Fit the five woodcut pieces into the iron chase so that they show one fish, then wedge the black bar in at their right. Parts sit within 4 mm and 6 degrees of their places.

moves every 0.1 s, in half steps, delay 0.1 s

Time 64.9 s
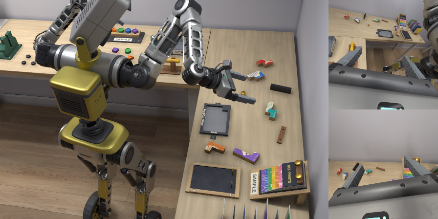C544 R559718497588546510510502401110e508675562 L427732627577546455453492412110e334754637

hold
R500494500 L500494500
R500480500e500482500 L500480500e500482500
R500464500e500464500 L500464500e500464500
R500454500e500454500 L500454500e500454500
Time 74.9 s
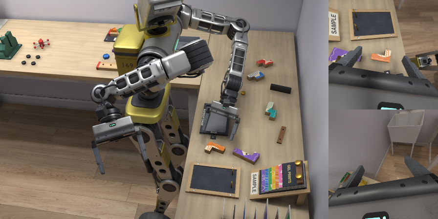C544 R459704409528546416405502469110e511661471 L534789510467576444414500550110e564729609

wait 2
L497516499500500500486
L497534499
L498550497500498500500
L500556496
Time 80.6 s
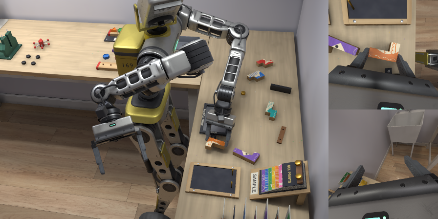C544 R459704409528546416405502469110e511661471 L534801511484591463408500540073e562726596

L498478524500462500500
L498484527500462500500
L496488528501462502500
L497492530501462502500
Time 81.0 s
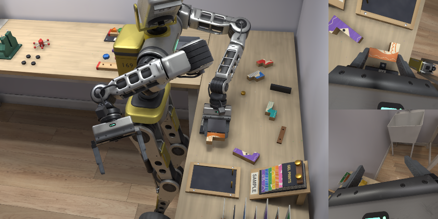C544 R459704409528546416405502469110e511661471 L533796515495591460401501514073e564723600

L497494530500462500500
L497496530500462500500
L499496529500462500500e500512512
L499498529500462500500e499510505
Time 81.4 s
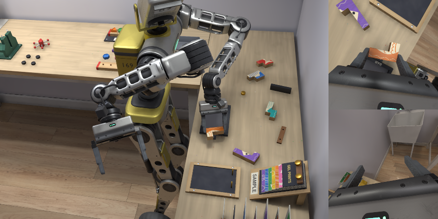C544 R459704409528546416405502469110e511661471 L532795522506591460401500486073e564725604

L497500530500462500500
L497500530500464500500
L497500530500464500500
L497500530500462500500
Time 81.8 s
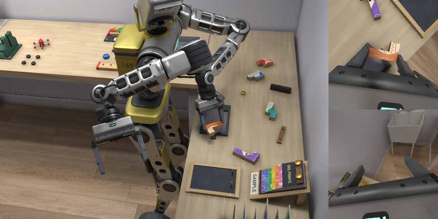C544 R459705409528546416405502469110e511661471 L532794528517591462408500460073e564728606

L497500530500462500500
L495500531500462500500
L496502533501462502500
L496502533500464500500
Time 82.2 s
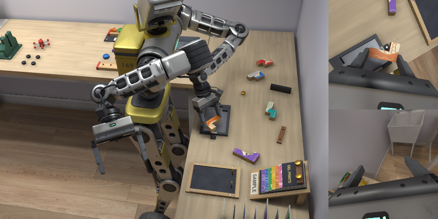C544 R459704409528546416405502469110e511661471 L531794535526591468423500436073e563734607

L496504533500464500500e492518498
L496504533502462499500
L495504534500462500500
L494506536500464500500e495510496
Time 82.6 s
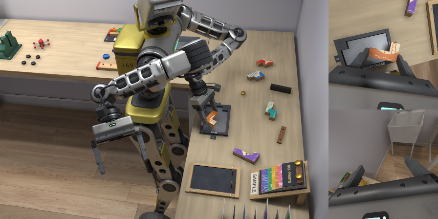C544 R459704409528546416405502469110e511661471 L530795542534591477444500417073e561738607

L494510536500464500500e499498491
L495514534500464500500e499494487
L496518528501468502500e499494487
L497522523501474502500e499494487
